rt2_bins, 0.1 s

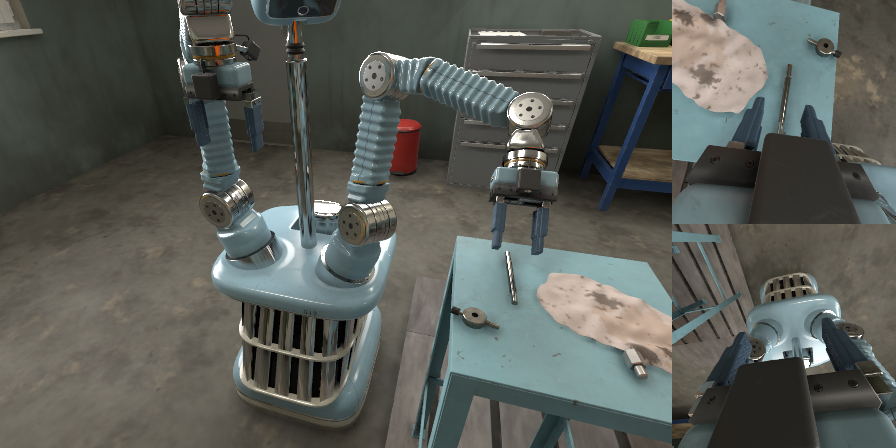R 312 9 979, 0 0 -100, 0 -100 0, 94. L 293 503 838, 70 0 -71, 1 -100 0, 50. Camera 848 370 1190, -81 -26 -53, -29 96 -2

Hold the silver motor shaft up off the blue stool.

0 128 128 128 128 128 128 0 130 128 127 128 128 128 173
